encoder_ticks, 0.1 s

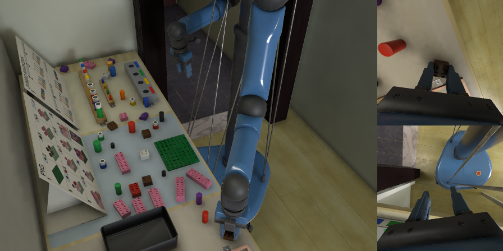R joints -4 -55 141 0 -97 -1, 75 -216 88, -19 -1 -98, -9 100 0, 46. L joints 38 18 73 0 -91 0, 450 501 20, 0 0 -100, -61 80 0, 30. Torso joints 701. Base. Camera 958 942 1056, -46 -59 -67, -79 61 0
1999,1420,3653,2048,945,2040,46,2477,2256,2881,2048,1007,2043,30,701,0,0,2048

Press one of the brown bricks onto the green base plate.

2001,1420,3653,2047,945,2038,46,2477,2257,2880,2048,1008,2043,0,701,0,0,2048
